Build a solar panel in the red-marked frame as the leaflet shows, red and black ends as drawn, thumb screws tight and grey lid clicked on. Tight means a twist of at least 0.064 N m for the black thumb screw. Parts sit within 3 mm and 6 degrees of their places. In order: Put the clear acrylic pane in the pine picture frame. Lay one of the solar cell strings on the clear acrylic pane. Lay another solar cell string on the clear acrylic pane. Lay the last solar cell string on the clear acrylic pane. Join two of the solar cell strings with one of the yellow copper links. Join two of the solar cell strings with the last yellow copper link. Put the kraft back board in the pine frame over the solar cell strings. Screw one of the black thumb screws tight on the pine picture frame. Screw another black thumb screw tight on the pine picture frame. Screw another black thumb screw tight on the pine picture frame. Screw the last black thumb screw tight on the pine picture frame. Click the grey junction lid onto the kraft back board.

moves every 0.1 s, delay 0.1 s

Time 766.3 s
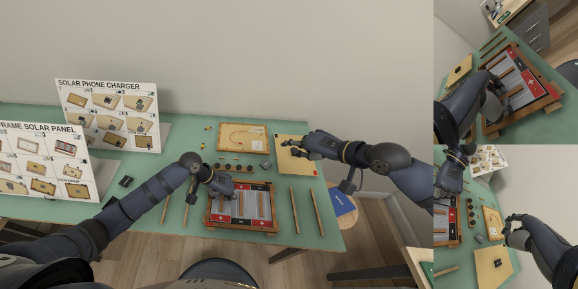C551 R566619335495594534428473564000t532578594i529609621m505540564r490537559l478538554e631581239 L503663315499600496400499509002t518466606i519443608m507455562r490457556l478458551e420622272

L499502499503500502500
L498502499502500502500
L497502499
L497501499500500501500
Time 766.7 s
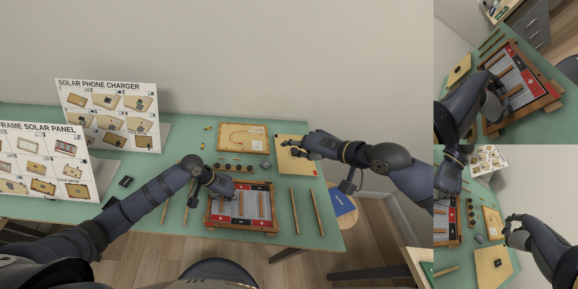C551 R566619335495594534428473564000t532578594i529609621m505540564r490537559l478538554e630581239 L503664315496600500400496509002t518466606i519443608m507455562r490457556l478458551e419622272

L498501499500500501500
L499501499500500503500t499498499
L500502500500500504500
L501502500500500504500
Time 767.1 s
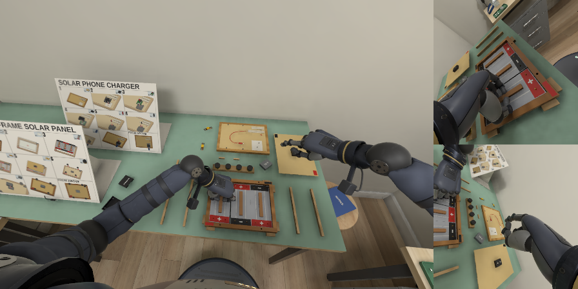C551 R566619335495594534428473564000t532578594i529609621m505540564r490537559l478538554e631581239 L502665314493600500401493509002t518466606i519443608m507455562r490457556l478458551e420622272

hold
hold
L500500500500500501500
hold
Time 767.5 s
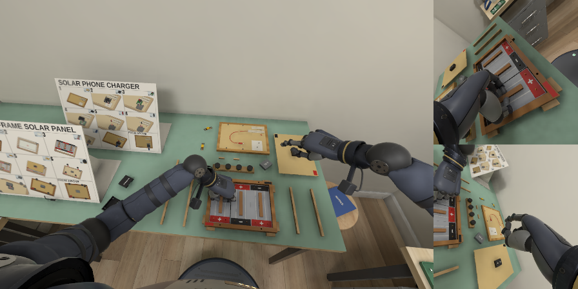C551 R566619335495594534428473564000t532578594i529609621m505540564r490537559l478538554e630581239 L502665314490600500401490509002t518467607i519443607m507455562r490457556l478458551e420622273

hold
Lt499499499i500503498
Lt500499500i500500501
Lt500502500i500498500
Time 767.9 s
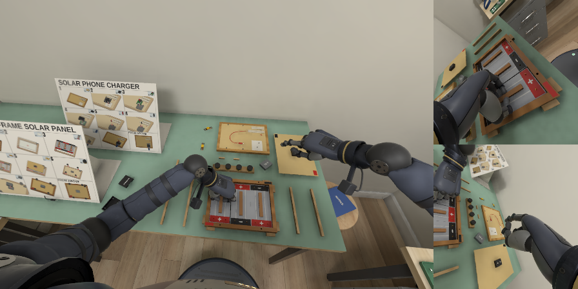C551 R566619335495594534428473564000t532578594i529609621m505540564r490537559l478538554e630581239 L502665314489599500401489509002t518467607i519443607m507455562r490457556l478458551e421622273

Lt500503500i500497500
Lt500504501i499496499
Lt500501500i499496500m500501503r500502502l500501502
Lm500501506r500503504l500501503
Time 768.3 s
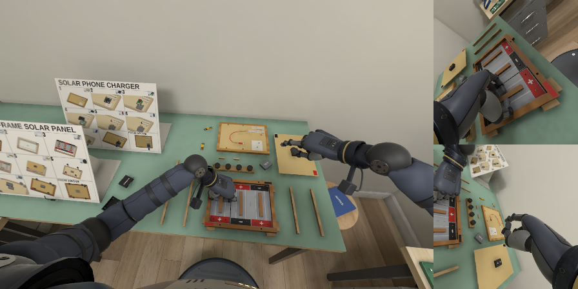C551 R566619335495594534428473564000t532578594i529609621m505540564r490537559l478538554e630581239 L502665314489599500401489509008t518470607i518439607m507455562r490457556l478458551e421622273

Lt500499499
Lm500500506r500501505l501502503
Lm500500505r500500504l501502503
Lm499500505r500500504l501501503
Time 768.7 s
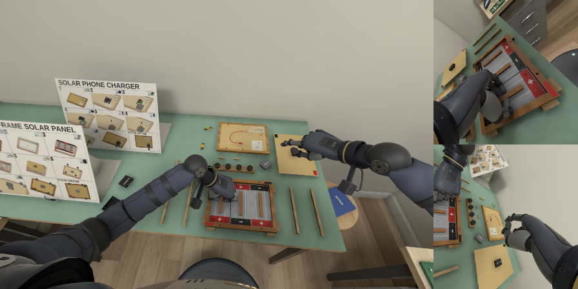C551 R566619335495594534428473564000t532578594i529609621m505540564r490537559l478538554e631581239 L502665314489599500401489509007t518470607i518437608m507456571r490460562l479461556e421622273

Lm499500502
Lm500500502r500500502l500500502
Lr500500502
Ll500500502
L500497500t500503500i500496500
L500490500
